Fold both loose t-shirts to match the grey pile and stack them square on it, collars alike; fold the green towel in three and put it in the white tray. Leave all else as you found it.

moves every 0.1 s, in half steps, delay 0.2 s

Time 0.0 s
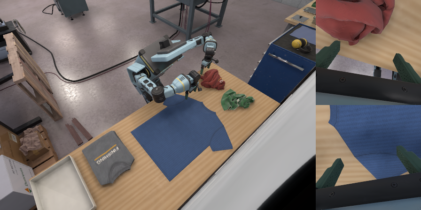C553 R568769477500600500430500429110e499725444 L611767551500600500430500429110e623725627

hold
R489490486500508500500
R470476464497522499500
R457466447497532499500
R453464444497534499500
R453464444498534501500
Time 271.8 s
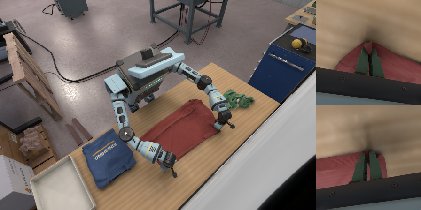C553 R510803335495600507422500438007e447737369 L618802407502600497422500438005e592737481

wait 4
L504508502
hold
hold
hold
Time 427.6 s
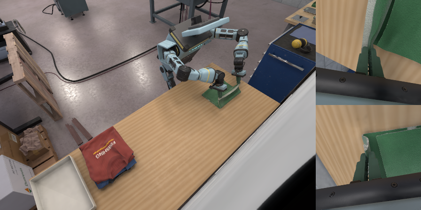C553 R633777475523593470443538573004e547708478 L686777517524593471442538572004e697709604

hold
R498498501
hold
hold
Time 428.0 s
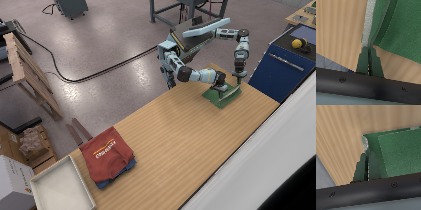C553 R634778474523593471442537573004e548708478 L687778516523593471442537573004e697709603

R490504511491500494500 L491504513494500494500
R480508524485500488500 L480508524485500488500
R474510530481500486500 L474510530481500486500
R474510530481500486500 L475510532481500486500
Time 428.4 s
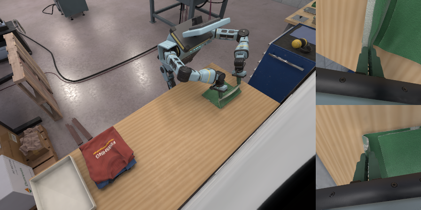C553 R633778474524592469443539572004e547708477 L686778516524592470443539572004e698709604

R476512529484500486500 L477512531483500485500
R478512528484500486500 L478512528484502486500
R478516526485500488500 L477518527486502490500
R480522524489500490500 L478524526489500493500e502520506
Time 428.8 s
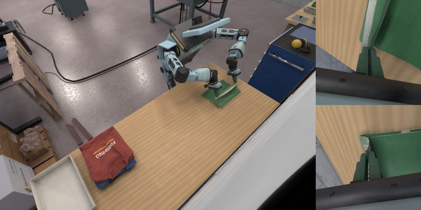C553 R628780481533584458448554566004e543709476 L681780523534584458448554566004e700711610

R482528523490500492500 L482526523490500492500e501518502
R482528523491500494500 L482526523492500491500
R480528524491500494500 L480528524490500492500
R482524523490500492500 L482524523490500492500
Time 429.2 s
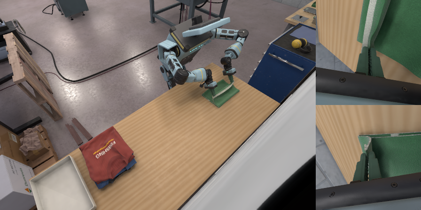C553 R624785487540577451452563561004e542713476 L676785529539578450452563561004e701715612

R480526524490500492500e511524502 L482526523490500492500
R481526522490500492500 L481526522491500494500
R490514514 L487516513
R496506505
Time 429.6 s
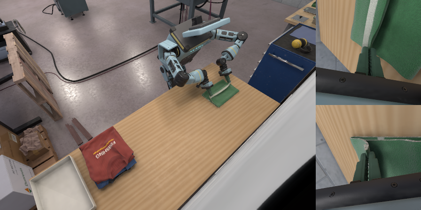C553 R619791492543572446456570556004e543719476 L672790534543572445456570556004e701721612

hold
hold
L501500502499500498500
hold
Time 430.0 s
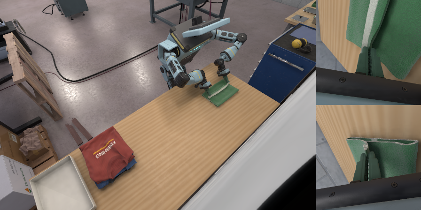C553 R618793494545570444457572555004e544721476 L671793536544570444457571555004e701724612

hold
R501500497
hold
hold
